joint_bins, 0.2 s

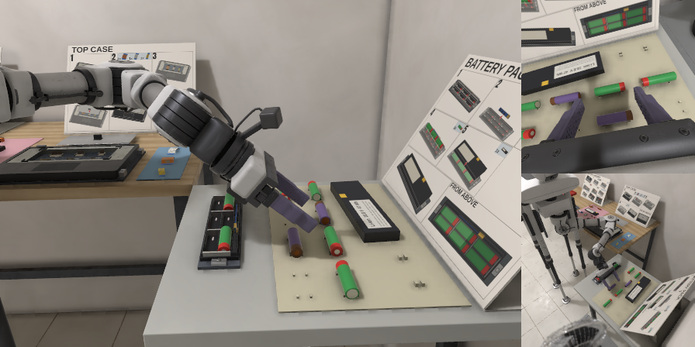R joints -67 86 93 130 142 73 -75, 774 22 64, 76 5 -65, 7 -100 0, 78. Torso joints 612. Camera 739 -548 340, -5 93 -35, 100 4 -2

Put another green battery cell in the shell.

134 119 135 114 152 117 126 181 128
